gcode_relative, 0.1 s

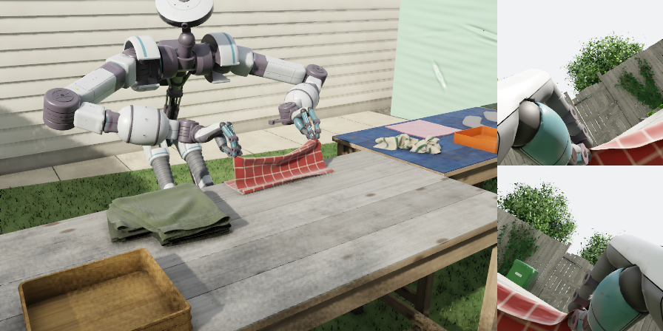R 736 -91 925, 80 19 -57, 56 14 82, 0, tips 21 40 152, 29 54 152, 7 52 150. L 728 250 929, 81 -12 -57, -56 10 -82, 0, tips 19 -41 153, 29 -53 151, 7 -56 153. Base. Camera 2004 -803 1383, -81 48 -33, 52 86 -2

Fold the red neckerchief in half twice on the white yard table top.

T1 G91 G1 X6.3 Y-0.1 Z4.0 A-0.3 B1.4 C0.1 S0.0
T2 G91 G1 X6.5 Y0.0 Z4.7 A0.3 B1.4 C0.0 S0.0
